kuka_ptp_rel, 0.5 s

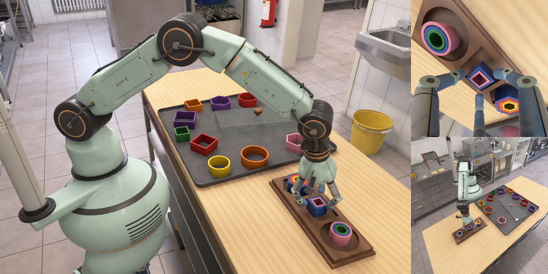R joints 151 54 77 10 46 -145, -589 -334 56, -14 -13 -98, 97 -21 -11, 59, tips 0 -37 146, 32 19 146, -33 19 147. Torso joints 272. Base. Camera -838 340 705, 58 -59 -56, -72 -70 -1

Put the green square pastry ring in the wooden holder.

PTP_REL {A1 -5.58, A2 -13.88, A3 21.19, A4 -0.25, A5 -6.15, A6 10.42}
GRIP(67.6)
SET_thumb({thumb_x 0.0, thumb_y -1.9, thumb_z 0.0})
SET_index({index_x 0.9, index_y 0.4, index_z 0.0})
SET_middle({middle_x -1.1, middle_y 1.1, middle_z 1.0})
